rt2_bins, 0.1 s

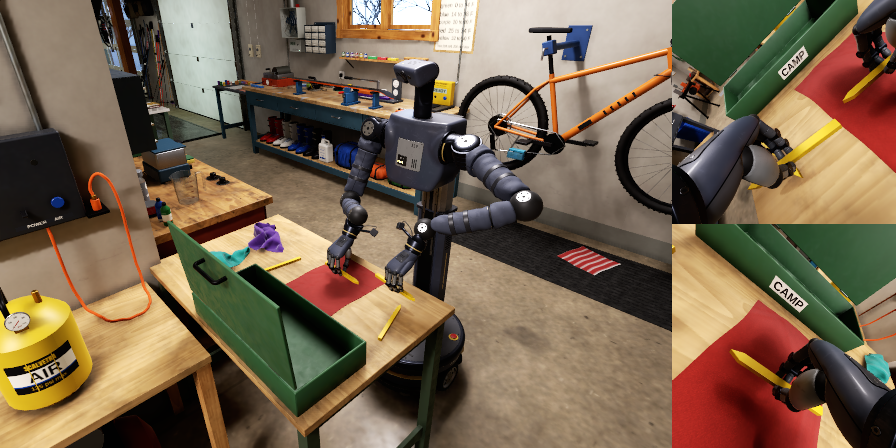R 498 3 46, 0 0 -100, 100 0 0, 9, tips 15 33 124, 20 57 126, 4 58 125, -12 57 122, -28 54 109. L 468 239 87, 0 -1 -100, -98 18 0, 9, tips 15 -33 124, 22 -57 126, 4 -57 125, -12 -55 122, -28 -53 109. Base. Camera 1371 953 926, -59 -66 -46, -74 68 -2

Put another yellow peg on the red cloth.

0 128 128 124 128 128 128 255 128 128 128 128 128 128 128 128 128 128 128 128 128 128 128 128 128 128 128 128 128 255 128 128 128 128 128 128 128 128 128 128 128 128 128 128 128 128 128 128
